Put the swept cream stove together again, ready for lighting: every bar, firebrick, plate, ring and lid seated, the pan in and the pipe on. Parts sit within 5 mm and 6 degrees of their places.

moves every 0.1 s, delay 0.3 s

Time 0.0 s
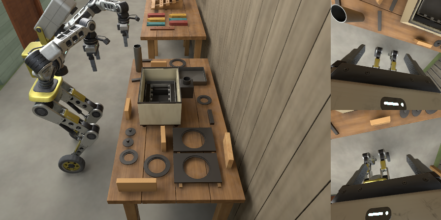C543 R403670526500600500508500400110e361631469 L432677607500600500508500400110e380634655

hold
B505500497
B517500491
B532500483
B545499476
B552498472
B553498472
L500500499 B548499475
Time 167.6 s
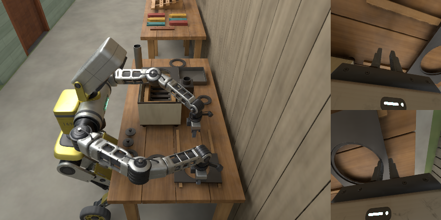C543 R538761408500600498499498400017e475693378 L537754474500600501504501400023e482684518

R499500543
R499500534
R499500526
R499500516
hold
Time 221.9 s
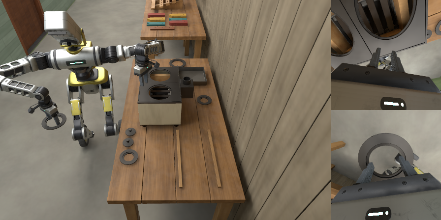C543 R328753498500600500417500556071e259680509 L466704530500600499447499415030e483679594

B499500513
B499500515
B499500516
B499500516
B499500516
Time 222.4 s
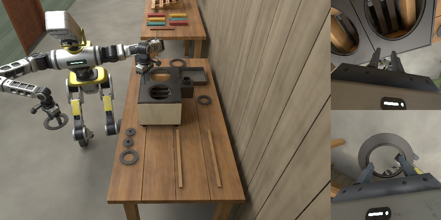C543 R333752497500600500415500553071e263680505 L468704536500600499451499413030e483679600

B499500517
B499500516
B498500515
B498500514
B499500513
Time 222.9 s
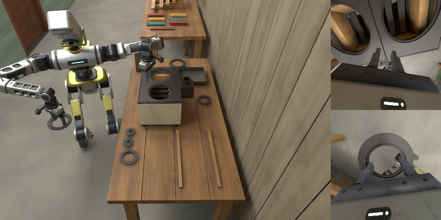C543 R338753497500600500412500548071e269680501 L471704543500600499456499410030e482679609

B500500511
B500500509
B499500507
B499500505
hold
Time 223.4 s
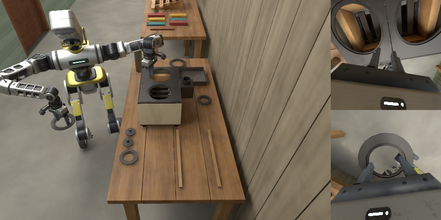C543 R343753497500600500410500543071e273680497 L473704549500600499461499408030e481679615

B500500501
B500500503
B500500506
B499500508
B499500510
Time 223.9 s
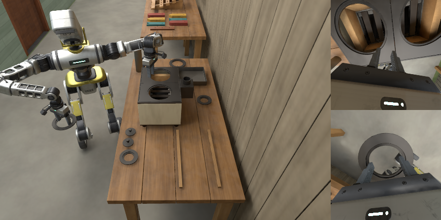C543 R344753497500600500409500542071e274680497 L474704551500600499462499408030e481679617

B499500512
B499500514
B499500515
B499500516
B499500516
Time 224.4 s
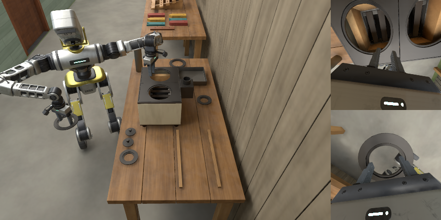C543 R347753497500600500408500539071e278680494 L475704556500600499465499406030e479679623

B499500516
B499500516
B498500516
B498500515
B499500514
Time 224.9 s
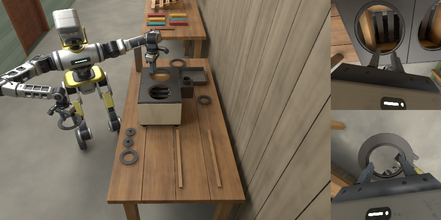C543 R354753497500600500405500532071e284680490 L477704565500600499472499404030e477679631

B500500512
B499500510
B499500508
B500500506
hold
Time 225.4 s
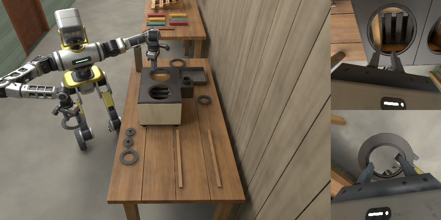C543 R358753498500600500404500528071e289680487 L478704571500600499476499403030e475679638

B500500501
B499500502
B499500505
B499500507
B500500509
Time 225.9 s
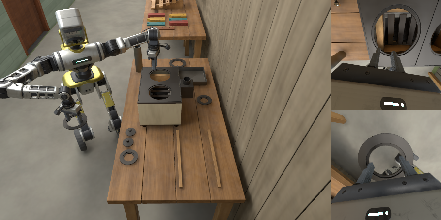C543 R359753498500600500404500526071e291680487 L479704574500600499478499403030e474679640

B500500511
B499500513
B498500514
B498500515
B499500516
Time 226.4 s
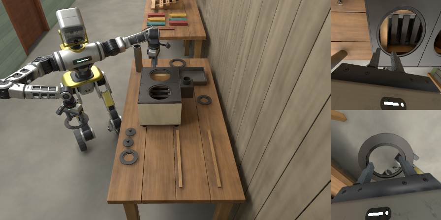C543 R363753499500600500403500523071e295680485 L479704578500600499481499402030e472679645

B499500517
B499500517
B499500516
B499500515
B499500515
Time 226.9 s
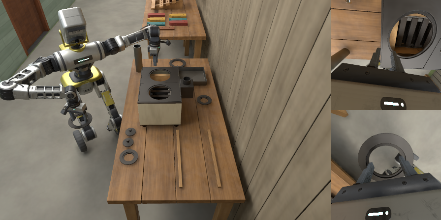C543 R368753501500600500401500517071e301680482 L480704587500600499487499401030e469679653

B499500513
B499500511
B499500509
B499500508
B500500505
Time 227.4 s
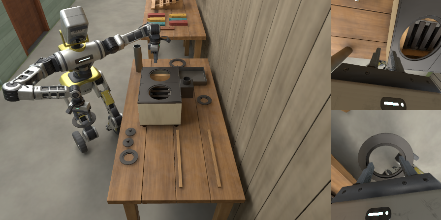C543 R373752502500600500401500512071e307680480 L480704594500600499492499400030e465679659

hold
B500500501
B499500503
B499500505
B500500507
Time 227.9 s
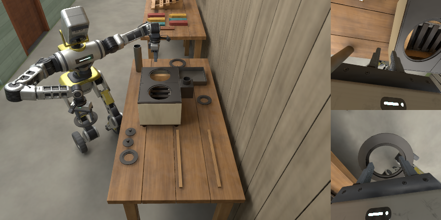C543 R375753503500600500400500510071e309680480 L480704597500600499494499400030e464679661

B500500510
B499500512
B498500513
B499500515
B499500516
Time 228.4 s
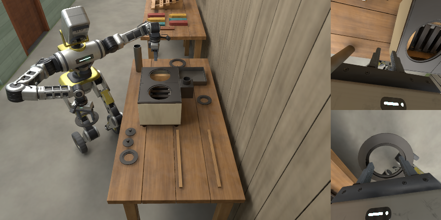C543 R377753504500600500400500507071e312680479 L480704601500600499497499400030e462679665

B499500516
B498500517
B499500517
B499500516
B499500515
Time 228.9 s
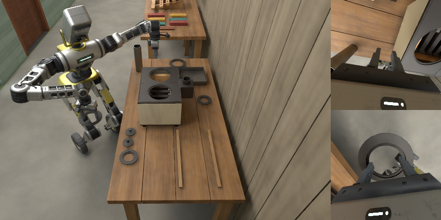C543 R382752506500600500400500501071e319680477 L479704609500600499503499400030e457679673

B499500514
B499500513
B499500511
B499500509
B499500507
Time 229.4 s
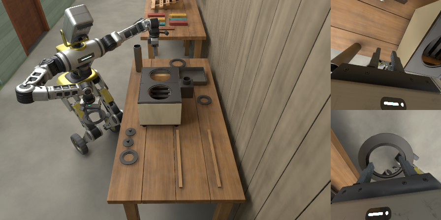C543 R388753509500600500400500495071e326680476 L477704617500600499509499400030e452679679

B500500505
hold
B500500501
B499500503
B499500506
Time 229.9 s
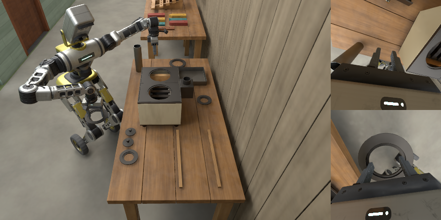C543 R390752510500600500400500493071e329680476 L477704621500600499512499401030e450679682

B499500509
B499500511
B499500513
B499500515
B499500516
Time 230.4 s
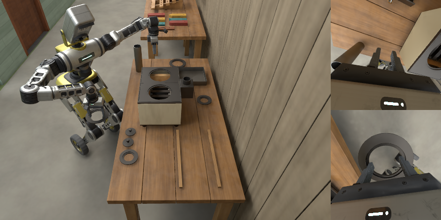C543 R391753511500600500401500490071e331680475 L476704624500600499514499401030e448679684

B499500516
B499500516
B499500516
B499500515
B499500514
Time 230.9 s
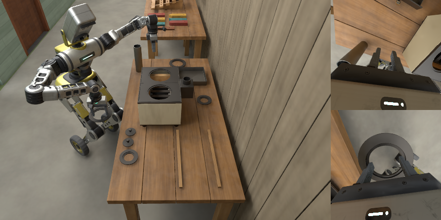C543 R396752514500600500401500485071e338680475 L474704631500600499519499402030e442679691

B499500512
B499500510
B499500507
B500500505
hold
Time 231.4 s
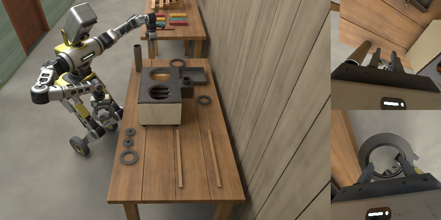C543 R400752517500600500402500479071e344680475 L472704638500600499525499403030e437679695

hold
B501500499
B503500500
B505500500
B506500500
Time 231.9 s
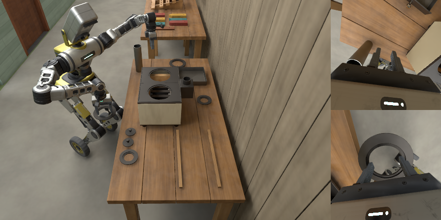C543 R401752517500600500402500478071e345680475 L471704640500600499526499403030e436679696

B507500500
B508500500
B509500500
B510500500
B510500500
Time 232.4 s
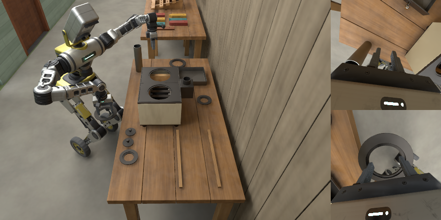C543 R403752516500600500402500478071e348680473 L474704638500600499526499403030e439679694

B510500500
B510500500
B510500500
B510500500
B509500500
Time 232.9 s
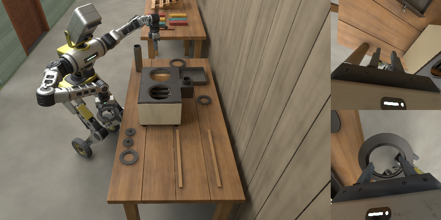C543 R408752513500600500402500478071e353680470 L478704635500600499526499403030e444679691

B508500500
B507500500
B506500500
B505500500
B504500500
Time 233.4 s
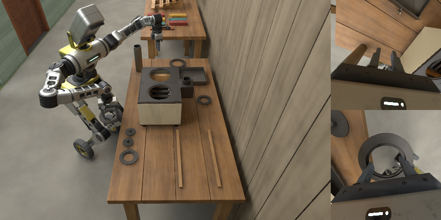C543 R412752510500600500402500478071e357680467 L482704632500600499526499403030e448679689

hold
hold
B501500500
B502500500
B504500500
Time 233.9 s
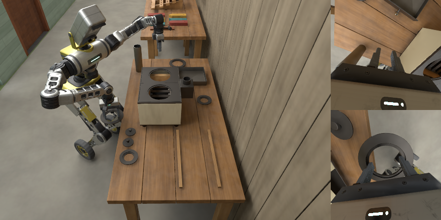C543 R414753509500600500402500478071e358680467 L484704631500600499526499403030e449679688

B505500500
B507500500
B508500500
B509500500
B509500500
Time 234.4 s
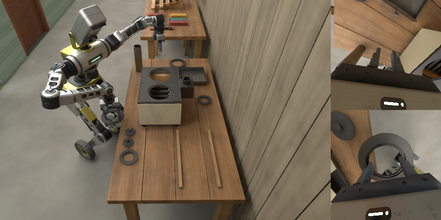C543 R416752508500600500402500478071e360680465 L486704630500600499526499403030e451679687

B509500500
B510500500
B510500500
B510500500
B510500500
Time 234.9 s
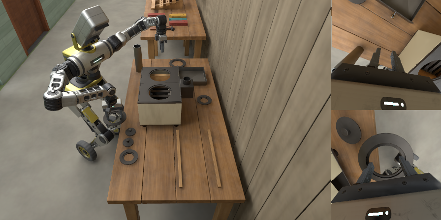C543 R419752506500600500402500478071e364680463 L490704628500600499526499403030e456679684

B510500500
B509500500
B507500500
B506500500
B505500500
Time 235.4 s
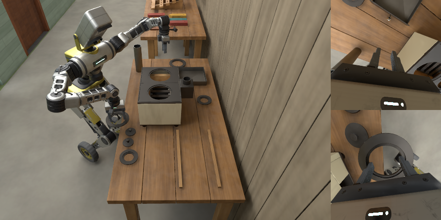C543 R425753502500600500402500478071e369680460 L495704624500600499526499403030e460679681

B504500500
B503500500
hold
B502500500
B504500500
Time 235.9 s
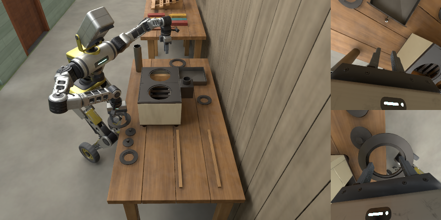C543 R427752501500600500402500478071e371680458 L497704623500600499526499403030e462679679

B506500500
B507500500
B508500500
B506500500
B503500500
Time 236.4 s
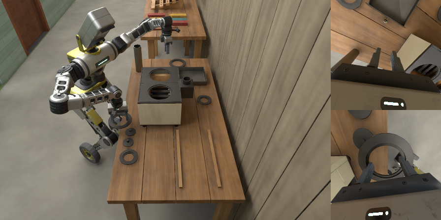C543 R428753500500600500402500478071e373680457 L499704622500600499526499403030e464679678

hold
hold
R501488500
R501475501
R503459502
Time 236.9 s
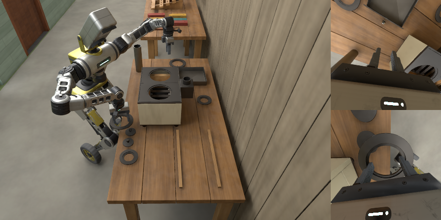C543 R430752499500600500402500478071e375680456 L500704621500600499526499403030e466679677

R506447502500501500500
R508438502e500472507
R509435503e502470509
R512435505500501499500e506471511
R517438507500502499500e513473514
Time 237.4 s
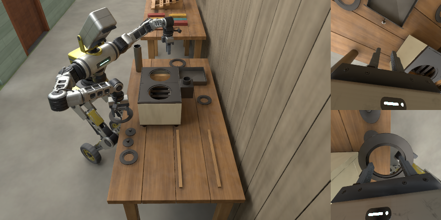C543 R432730499500600500402500479071e374671458 L500704621500600499526499403030e466679677

R532452512500503499500e528476519
R547469518500505498500e541481525
R557488522500506498500e548489529
R561500523501506498500e550497531
R563505523501506497500
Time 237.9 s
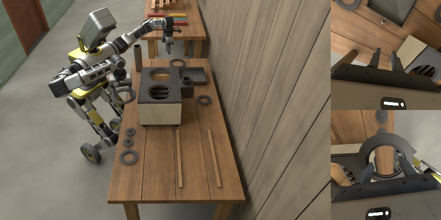C543 R444703504501600500401501483071e385657467 L500704621500600499526499403030e466679677

R562506523500506497500
R557510521500506497500
R549515518500505498500
R532518511500503498500
R516518505
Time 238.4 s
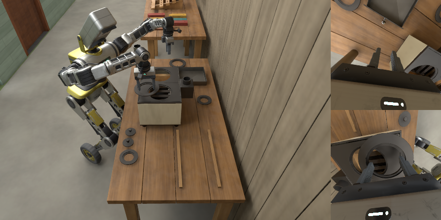C543 R479704518505600501400505495071e412659487 L501704621500600499526499403030e466679677

R506511500500501499500
R502503499
hold
R500499500
R500500500
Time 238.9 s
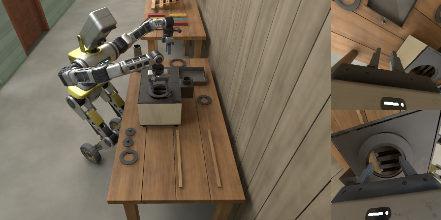C543 R489711521506600501400506498071e418664494 L500704621500600499526499403030e466679677

R500503500
R500506500501500500500
R499505500
R498502500
R497500500500500501500
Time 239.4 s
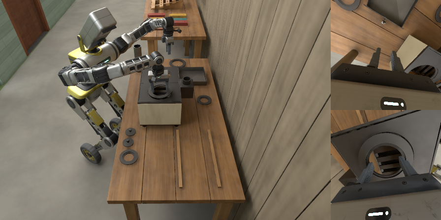C543 R489713522506600502400506498071e419665494 L500704621500600499526499403030e466679677

R497501500500500503500
R498502500500500505500
R499502501500500505500
R501501500
hold
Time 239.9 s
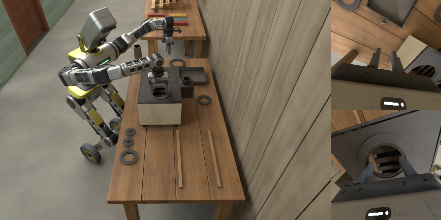C543 R488715521501600502400501499071e419666494 L500704621500600499526499403030e466679677

R501500499500500500500
hold
hold
hold
R500499500500500500490
hold
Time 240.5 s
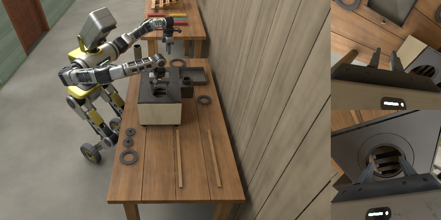C543 R488715521500600501400500499071e421666496 L500704621500600499526499403030e466679677

hold
hold
R500495500
R500484500
R497471494500501500500
R491462484500502500500
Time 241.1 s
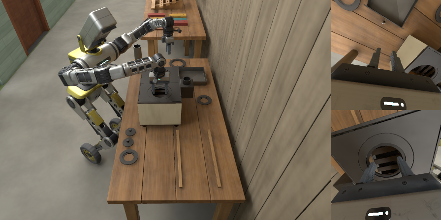C543 R488714521500600501400500499061e421666496 L500704621500600499526499403030e466679677

R483471469500504500460
R475494454500506500500e473492464
R472513446500508500500
R471521445500508501500
R472528448500507501500
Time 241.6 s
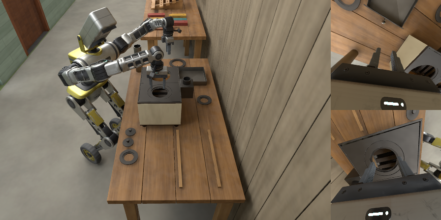C543 R481701508500600501400500504028e413660489 L500704621500600499526499403030e466679677

R474533451500507500500
R475538454499507500500
R476542457499506500500
R477545458500506500500
R478545458500506500500e477519483
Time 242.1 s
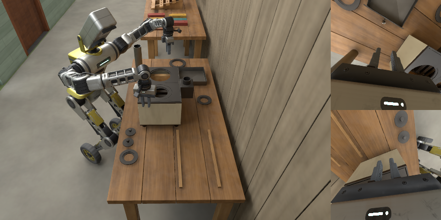C543 R467717480500600501402500519021e395667468 L500704621500600499526499403030e466679677

R478545458500506500500e480516487
R478544459499506500500e481520488
R479543460499506500500e484522490
R480540463500505500500e487518493
R483533469500504500500
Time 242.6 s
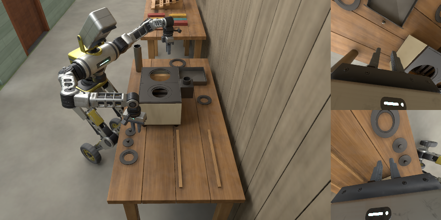C543 R454742457500600501405500530021e383678459 L500704621500600499526499403030e466679677

R488523478499503500500
R493513487499502500500
R498505495
hold
hold
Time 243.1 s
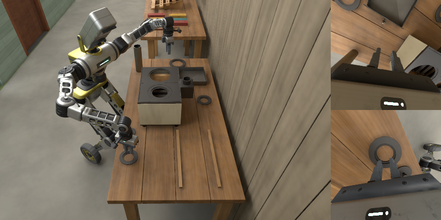C543 R447758443500600500407500536021e378685456 L500704621500600499526499403030e466679677

hold
hold
R501499500
hold
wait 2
R500508499
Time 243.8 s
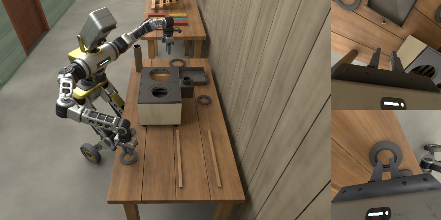C543 R447758442500600500407500536021e378686457 L500704621500600499526499403030e466679677

R499517499
R499518499
R499514499500501500500
R500508499
R500503500500500500514
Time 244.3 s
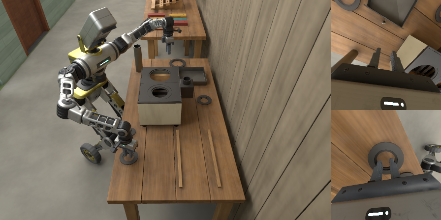C543 R447763442500600500407500537021e379688457 L500704621500600499526499403030e466679677

R500500500
hold
hold
hold
hold
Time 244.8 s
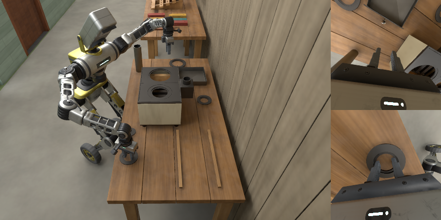C543 R447765442500600500407500537032e379689457 L500704621500600499526499403030e466679677

hold
hold
R500501499
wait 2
R500491501
R501479503
R506465510
R510457517
R514452525500500499500
R517450530
R518451533500500499500e512475508
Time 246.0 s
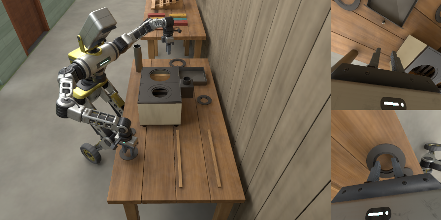C543 R449753446500600500407500537032e379684457 L500704621500600499526499403030e466679677

R519453534
R519454535499500499500
R520455536
R521458538500500499500
R522461541500500498500
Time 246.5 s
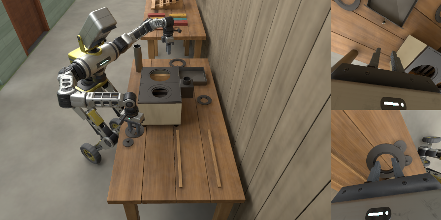C543 R458727464502600499407502537032e385671461 L500704621500600499526499403030e466679677

R524466544
R526472547e528483527
R527479549500500499500e529485530
R528485551499500498500
R528491552499500498500
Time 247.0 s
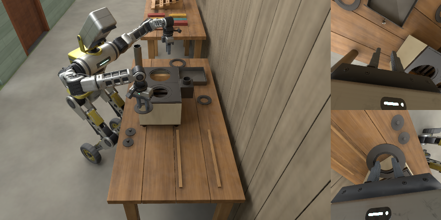C543 R472706490504600499407504537032e398661473 L500704621500600499526499403030e466679677

R528498552500499498500
R525506546500499498500
R520513538500500498500
R512518523
R506518509
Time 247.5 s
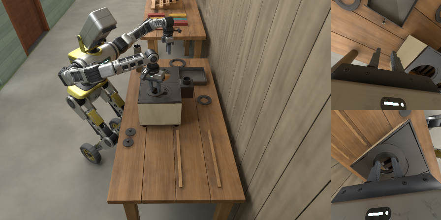C543 R486705517507600498407507537032e414659491 L500704621500600499526499403030e466679677

R502510501
hold
R499499500
hold
hold
